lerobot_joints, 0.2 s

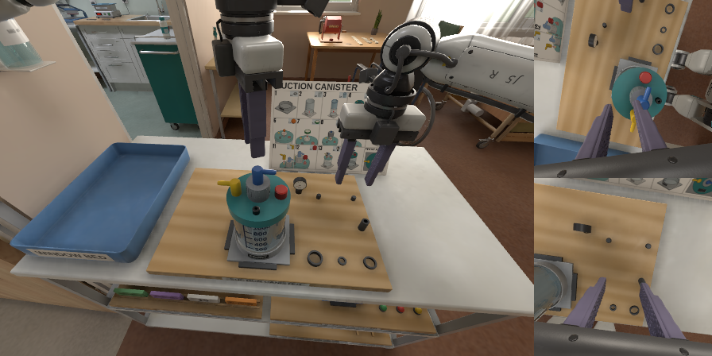R joints 99 38 -89 92 -82 97 -123, 488 -182 178, -1 0 -100, -3 -100 0, 57. L joints 117 16 -92 81 115 -99 -2, 454 41 292, 0 0 -100, -93 -36 0, 34. Torso joints 335. Base. Head 3 45. Camera 152 3 506, 71 3 -71, 5 -100 0
{"right_j1.pos": 99.1, "right_j2.pos": 37.5, "right_j3.pos": -88.7, "right_j4.pos": 92.4, "right_j5.pos": -82.1, "right_j6.pos": 97.1, "right_j7.pos": -122.9, "right_grip.pos": 44, "left_j1.pos": 117.0, "left_j2.pos": 15.7, "left_j3.pos": -92.3, "left_j4.pos": 81.1, "left_j5.pos": 115.0, "left_j6.pos": -98.7, "left_j7.pos": -2.1, "left_grip.pos": 27, "t1.pos": 334.6, "forward.pos": 0.0, "left.pos": 0.0, "turn_left.pos": 0.0, "pan.pos": 2.7, "tilt.pos": 44.9}

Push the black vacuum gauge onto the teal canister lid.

{"right_j1.pos": 96.3, "right_j2.pos": 28.2, "right_j3.pos": -90.1, "right_j4.pos": 81.9, "right_j5.pos": -84.9, "right_j6.pos": 93.6, "right_j7.pos": -124.4, "right_grip.pos": 44, "left_j1.pos": 118.0, "left_j2.pos": 25.2, "left_j3.pos": -95.0, "left_j4.pos": 87.8, "left_j5.pos": 114.9, "left_j6.pos": -97.9, "left_j7.pos": 8.5, "left_grip.pos": 27, "t1.pos": 333.6, "forward.pos": 0.0, "left.pos": 0.0, "turn_left.pos": 0.0, "pan.pos": 2.5, "tilt.pos": 44.9}
